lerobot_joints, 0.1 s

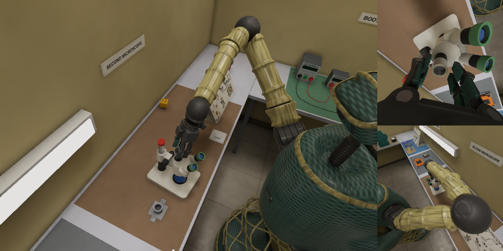R joints 152 48 43 133 -70 -62 54, 563 -183 240, 24 6 -97, -22 97 0, 50. Torso joints 545. Base. Camera 610 416 1020, -8 -69 -72, -100 4 7
{"j1.pos": 151.6, "j2.pos": 47.9, "j3.pos": 43.1, "j4.pos": 132.5, "j5.pos": -70.0, "j6.pos": -62.0, "j7.pos": 54.5, "grip.pos": 45, "t1.pos": 545.3, "forward.pos": 0.0, "left.pos": 0.0, "turn_left.pos": 0.0}

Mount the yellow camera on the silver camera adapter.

{"j1.pos": 153.7, "j2.pos": 49.0, "j3.pos": 44.0, "j4.pos": 131.8, "j5.pos": -67.2, "j6.pos": -64.6, "j7.pos": 52.4, "grip.pos": 45, "t1.pos": 545.2, "forward.pos": 0.0, "left.pos": 0.0, "turn_left.pos": 0.0}
